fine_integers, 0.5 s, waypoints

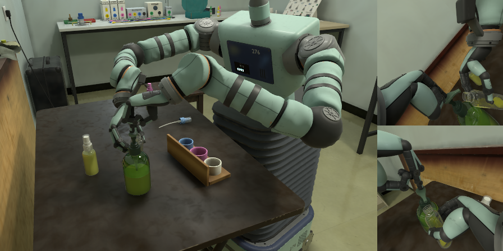R 633 41 842, -18 71 -68, 97 3 -22, 25, tips 13 19 104, 18 57 105, 4 57 105. L 659 86 910, 30 -17 -94, -81 47 -34, 0, tips 18 -37 68, 14 -41 105, 5 -37 63. Base. Camera 971 662 1235, -57 -69 -44, -77 64 -1
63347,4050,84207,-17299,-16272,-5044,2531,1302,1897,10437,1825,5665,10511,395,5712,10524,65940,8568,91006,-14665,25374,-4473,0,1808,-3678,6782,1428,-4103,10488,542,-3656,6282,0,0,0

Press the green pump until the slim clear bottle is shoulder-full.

63496,4065,84300,-17302,-16267,-5045,1037,1520,4516,9556,1719,3917,9896,348,4805,10210,66157,8545,89759,-14669,25404,-4412,0,1853,-3743,6790,1401,-4076,10480,529,-3635,6328,3,4,4
